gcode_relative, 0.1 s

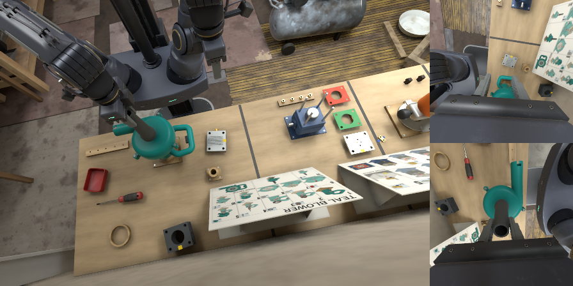R 371 -4 342, 1 0 -100, -100 1 -1, 33. L 306 268 402, 0 0 -100, 100 5 0, 46. Base. Camera 714 242 888, -36 -3 -93, 19 98 -10

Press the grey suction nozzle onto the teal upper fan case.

T1 G91 G1 X0.1 Y-0.2 Z3.0 A0.0 B0.0 C0.0 S22.9
